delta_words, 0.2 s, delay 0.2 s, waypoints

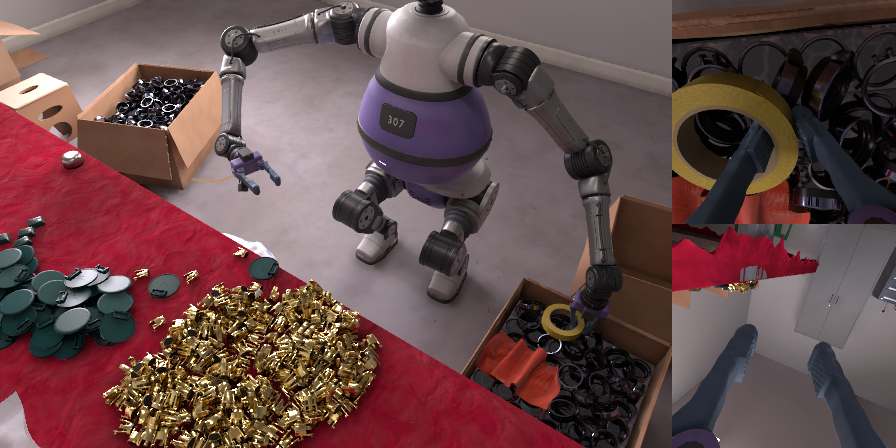R -203 880 1090, 57 0 -82, 82 0 57, 48. L 677 1260 891, 1 100 0, 89 0 -45, 15. Camera 1590, -1 69 73, 100 2 0

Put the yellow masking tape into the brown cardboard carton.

R right 0 L down 4 close 1
